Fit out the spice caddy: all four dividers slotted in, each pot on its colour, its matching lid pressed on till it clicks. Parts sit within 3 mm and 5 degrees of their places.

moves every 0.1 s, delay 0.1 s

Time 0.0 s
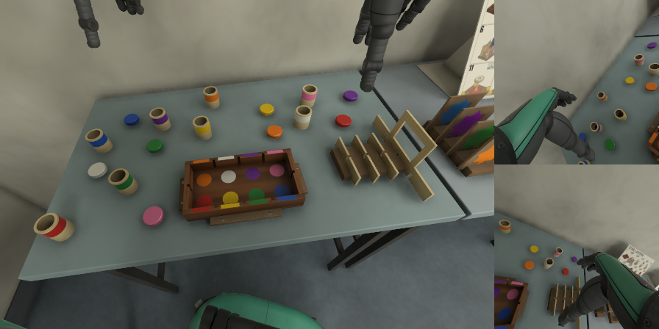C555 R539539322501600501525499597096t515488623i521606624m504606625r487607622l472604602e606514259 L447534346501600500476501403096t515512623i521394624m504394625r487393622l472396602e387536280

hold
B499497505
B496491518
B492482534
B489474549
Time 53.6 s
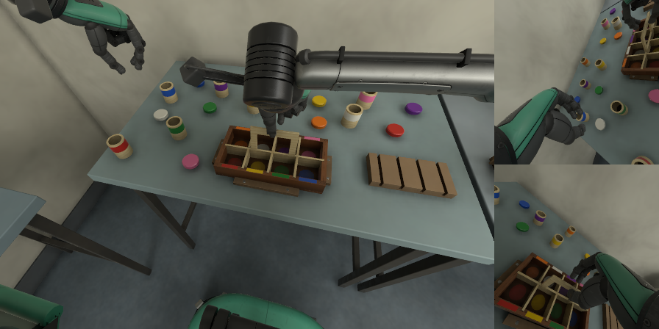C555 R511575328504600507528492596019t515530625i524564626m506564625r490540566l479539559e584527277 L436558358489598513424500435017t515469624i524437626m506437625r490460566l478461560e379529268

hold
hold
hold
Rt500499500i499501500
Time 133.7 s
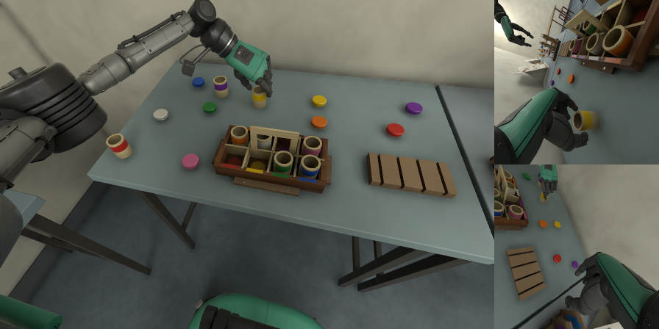C555 R605558315517598506464500593028t515517624i515576626m507544574r490540566l479539560e626523209 L505593379524591535417500556030t514484624i515422626m506456574r490460566l478461560e433546308

hold
Lt500497500i500504500
Lt500495500i500506500
hold
Lt500496500i500506500
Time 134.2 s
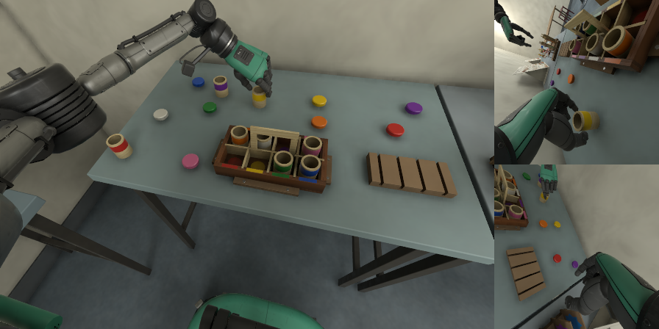C555 R605558315517598506464500593028t515517624i515576626m507544574r490540566l479539560e626523209 L504593379524591535417500556027t515482624i515425626m506456574r490460566l478461560e432546308

Lt500496500i500506500
Lt501500500i500502499
Lt501496500i501506499r500500499
Lt501490498i501511497m500500497r500500497l501500497
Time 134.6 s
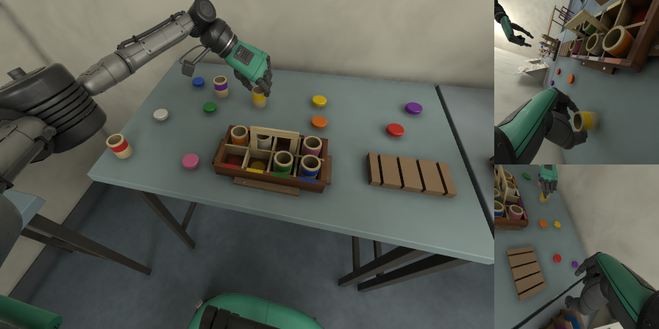C555 R605558315517598506464500593028t515517624i515576626m507544574r490540566l479539560e626523209 L504593379524590535417500556023t515480624i515428626m506456574r490460566l478461560e433546308

L500499500t501485497i502514497
L500494500m500500497r500500497
L500486500t501485497i502514497m500500497r500500497l501500497
L499476500m500500497r500500497
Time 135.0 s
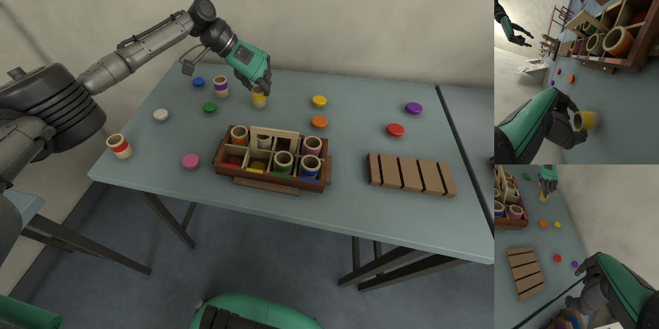C555 R605558315517598506464500593028t515517624i515576626m507544574r490540566l479539560e626523209 L505592379524590535417500556021t515479624i515430625m506456571r490460563l479461557e432546308

L499467499i501515497m500500497r500500497
L500457498m500500497r500500497l500500498
L500452496500501500500e497478503
L500450492m500500497r500499498l500499498e495477502
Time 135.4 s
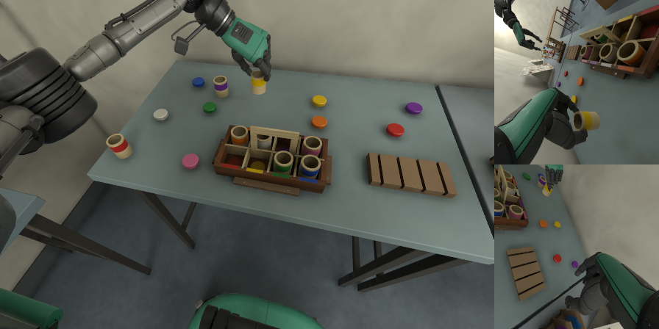C555 R605558315517598506464500593028t515517624i515576626m507544574r490540566l479539560e626523209 L504578379524590535417500556021t515479624i515430626m506456567r491460560l479461554e431541309

L499451487500501500500e492480500
L499453481t500486497m500500497r499499498e489484499
L499456476499501501500e487485497
L499460471499502500500m500499498r499499499l500499499e485487496
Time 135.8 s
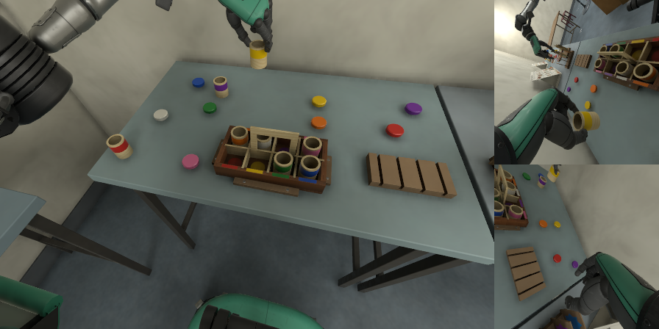C555 R605559315517598506464500593028t515517624i515576626m507544574r490540566l479539560e626523209 L504557374525590535418500557021t515479624i515430626m506456564r491460558l479460552e427532309

L498463467e482490494
L498470461500501500500e477493491
L497478456r500498499l500499499e476495490
L497488453499501500500e474500488
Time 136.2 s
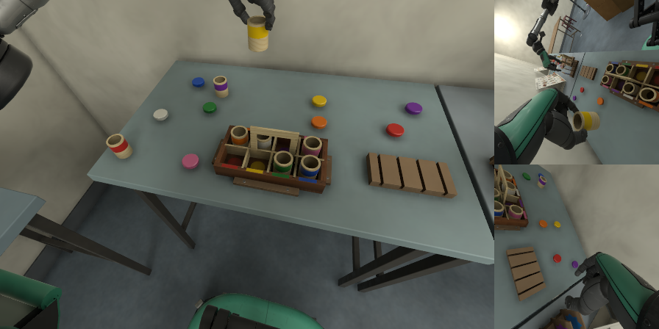C555 R605558315517598506464500593028t515517624i515576626m507544574r490540566l479539560e626523209 L503541359525590535419500559021t515479624i515430626m506455562r490459557l479459551e419527306

L498498452499502500500e475503487
L498513454e475508486
L498523458e476510485
L498534464499501500500e478513485
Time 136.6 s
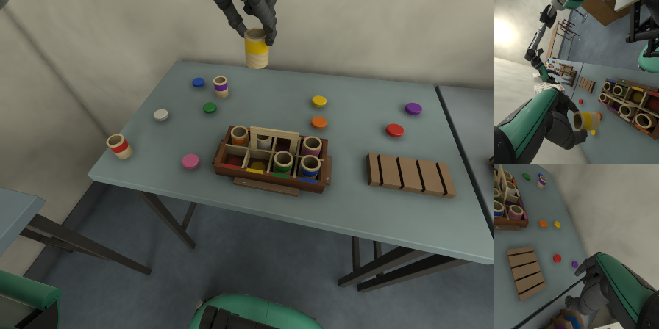C555 R605559315517598507464500593028t515517624i515576626m507544574r490540566l479539560e626523209 L502540339525590535420499560021t515479624i515430626m506455562r490457556l478458551e408528300

L498540471499502499500e482514486
L499545478e485515487
L499548484499502500500e488514489
L499549489
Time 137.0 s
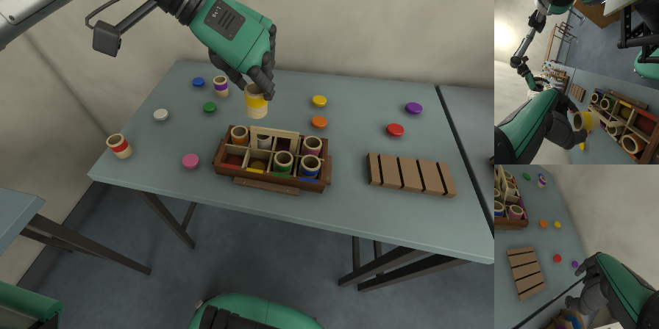C555 R605558315517598506464500593028t515517624i515576626m507544574r490540566l479539560e626523209 L502557326526591534421500561021t515479624i515430626m506455562r490457556l478458551e399534294

L499548493500501500500
L500540496
L500530498500501500500
L500517499
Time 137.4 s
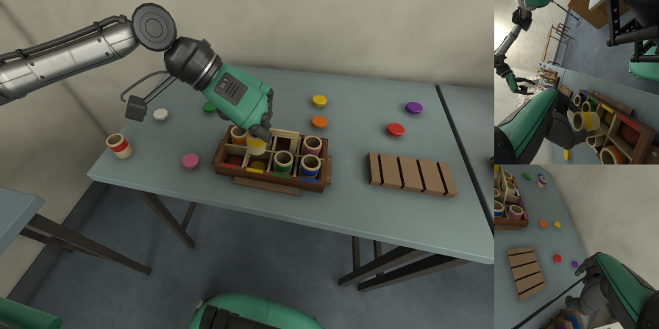C555 R605558315517598506464500593028t515517624i515576626m507544574r490540566l479539560e626523209 L501577322526591533422500563021t515479624i515430626m506455562r490457556l478458551e396540290

L500507500
hold
hold
L500500500
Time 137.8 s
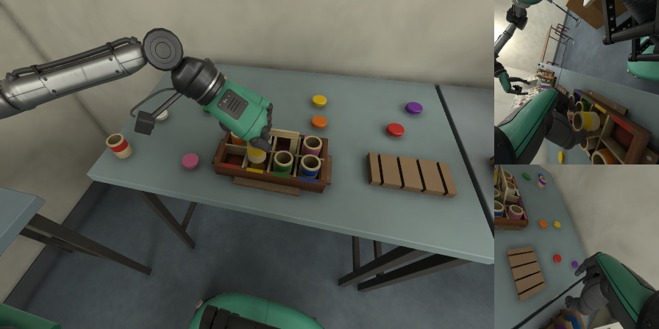C555 R605558315517598506464500593028t515517624i515576626m507544574r490540566l479539560e626523209 L501582322526591533422500563021t515479624i515430626m506455562r490457556l478458551e396542290

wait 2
L500504499t499486497
L501509498
L501513498
L500515499
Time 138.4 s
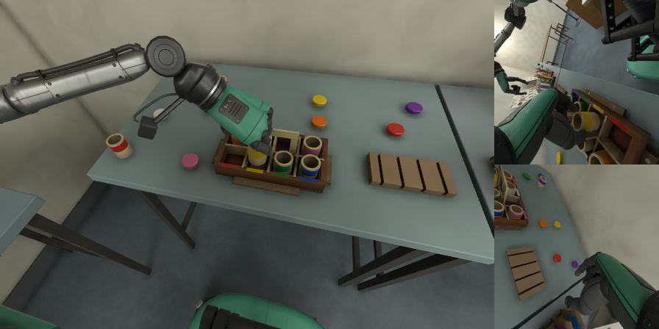C555 R605558315517598506464500593028t515517624i515576626m507544574r490540566l479539560e626523209 L502585322526591533422500563021t514479624i515430626m506455562r490457556l478458551e396542290

L500514500
L500512500
L500508499
L500504499
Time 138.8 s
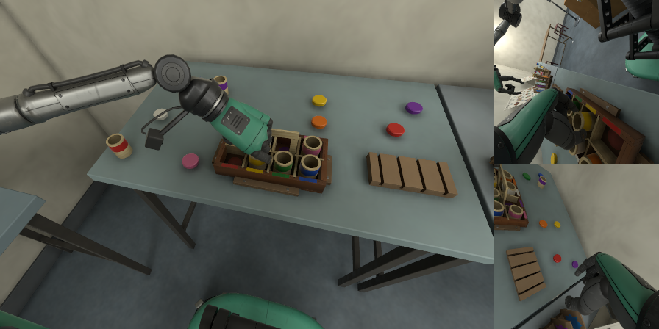C555 R605558315517598506464500593028t515517624i515576626m507544574r490540566l479539560e626523209 L502591322526591533422500563021t513479624i514430626m506455562r490457556l478458551e396544289

hold
L500500500
L500500500
hold
Lt501489498i502511497
Lt501496499i501504499
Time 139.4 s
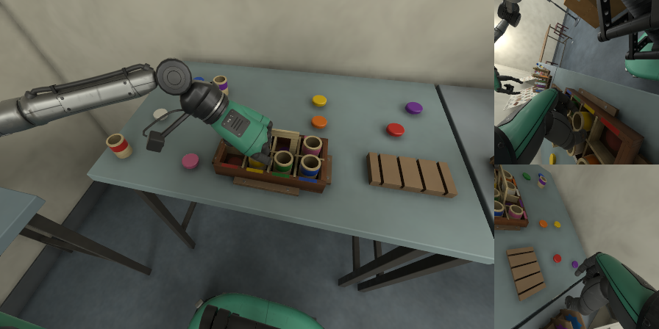C555 R605558315517598506464500593028t515517624i515576626m507544574r490540566l479539560e626523209 L502591322526591533422500563021t513479624i515430626m506455562r490457556l478458551e396545289

Lt500501500i500499500
Lt500501500i500499500
Lt500502500i500498500
Lt500502500i500498500
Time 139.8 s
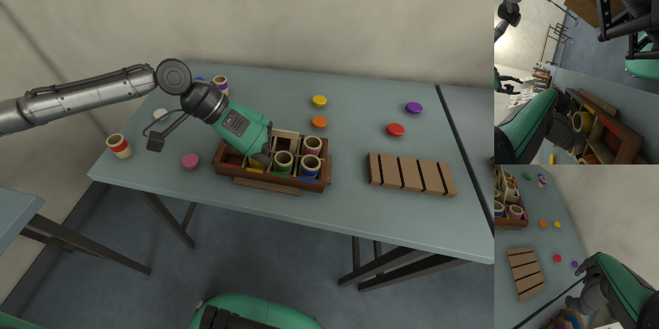C555 R605558315517598506464500593028t515517624i515576626m507544574r490540566l479539560e626523209 L502591322526591533422500563024t514481624i515428626m506455562r490457556l478458551e396545289

Lt500506500i500493500m500500502r500501501l500501501
Lt501505500i500494500m500501506r500501502
Lt501502500i500496500m500501509r500502506l501502505
Lm500501507r500501504l501501503
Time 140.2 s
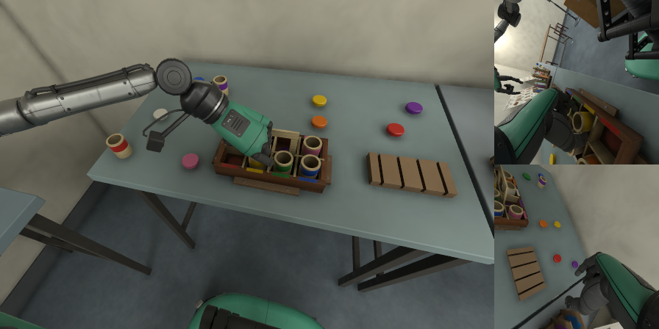C555 R605558315517598506464500593028t515517624i515576626m507544574r490540566l479539560e626523209 L502591322526591533422500563032t514486624i515422626m506456566r490458557l478459552e396545289

L499498500m500500505l501501506
L498491500m500500503r500502503l500501504e498493500
L495483501498499501500i500501500r500502503l500501504
L480483505495496502500r500501503l500500502
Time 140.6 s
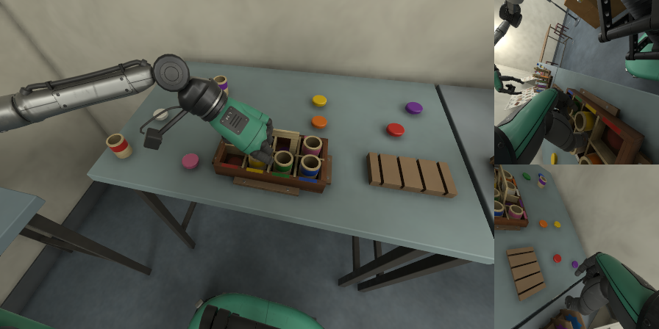C555 R605558315517598506464500593028t515517624i515576626m507544574r490540566l479539560e626523209 L501589322526591532422500563031t514485624i515421626m506457573r490460562l478461558e396544289

L464488508492494504500m500500501
L454492510490494505500r500499501
L450494511489493505500r500499501
L449495512489493506500r500499501
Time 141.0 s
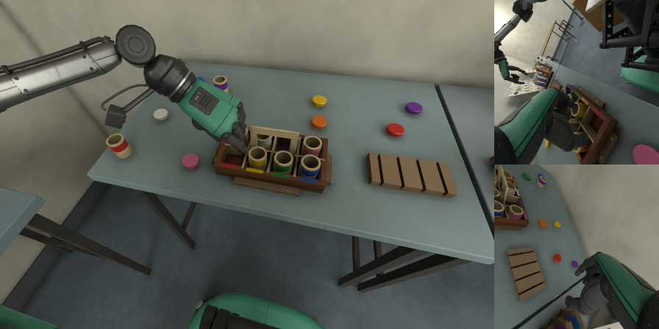C555 R605558315517598506464500593028t515517624i515576626m507544574r490540566l479539560e626523209 L485584325518596523417503556030t514485624i515422626m506457574r490460565l478461559e390540284

L448497512489493506500
L448498512488492506500r500500501
L448498512488492506500
L448499512489493506500
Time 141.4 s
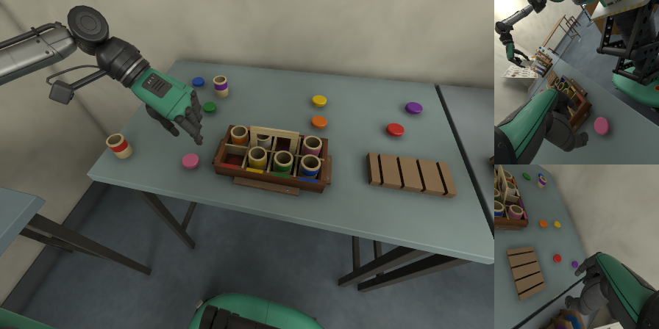C555 R605558315517598506464500593028t515517624i515576626m507544574r490540566l479539560e626523209 L462583329509599508411504545030t514485624i515422626m506457574r490460566l478461559e385536277

L448500512489493507500e497494496
L448500512488493507500
L448501512488493506500
L448503512489493506500
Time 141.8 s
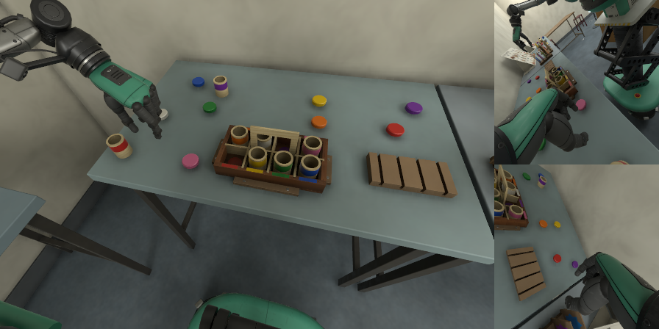C555 R605558315517598507464500593028t515517624i515576626m507544574r490540566l479539560e626523209 L439582334501600491406504535030t514485624i515422626m506457574r490460566l478461559e383534275

L450505512490493507500
L461508509492494506500
L474510506494496504500
L487508503
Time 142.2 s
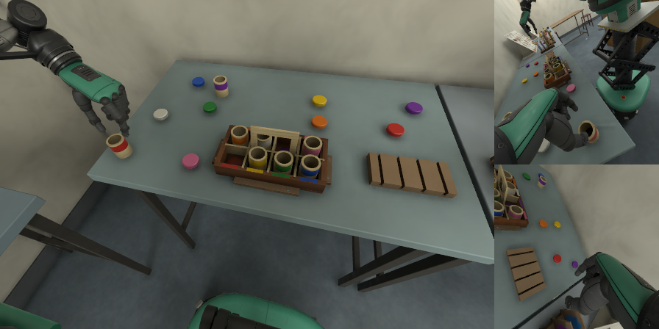C555 R605558315517598506464500593028t515517624i515576626m507544574r490540566l479539560e626523209 L420585338495597477403501525030t514485624i515422626m506457574r490460566l478461559e385536277

L497505501499500501500
hold
hold
L500500500
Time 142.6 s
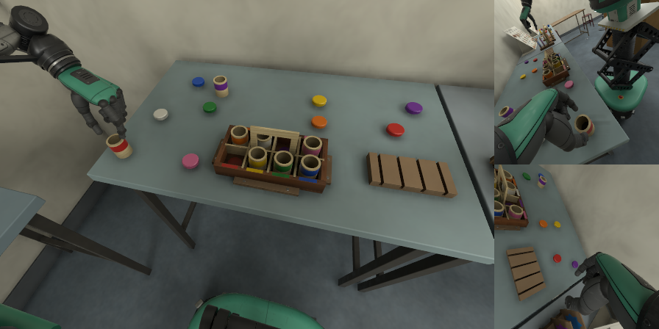C555 R605558315517598506464500593028t515517624i515576626m507544574r490540566l479539560e626523209 L417587338494597475403500524030t514485624i515422626m506457574r490460566l478461559e386537279

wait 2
L500502499
L500505499
L499510499
L499514499
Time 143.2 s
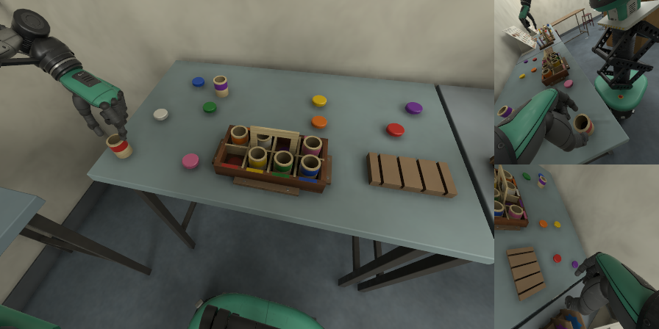C555 R605558315517598506464500593028t515517624i515576626m507544574r490540566l479539560e626523209 L417589338494597475403500524030t514485624i515422626m506457574r490460566l478461559e386537279

L500511500
L500505500
L500501500
hold
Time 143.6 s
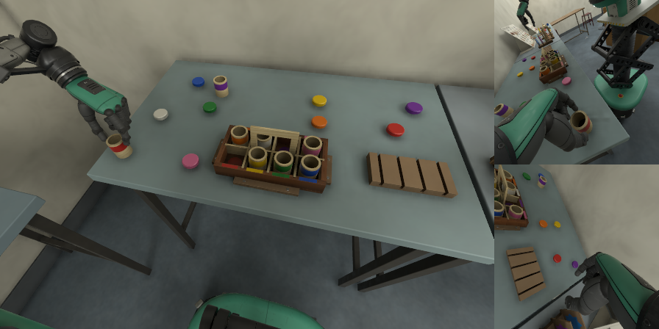C555 R605558315517598506464500593028t515517624i515576626m507544574r490540566l479539560e626523209 L417593338494597475403500524030t514485624i515422626m506457574r490460566l478461559e386538279

L500500500
hold
Lt500497500i500503500
Lt500495500i500506500
hold
Lt500496500i500506500
Lt500496500i500506500
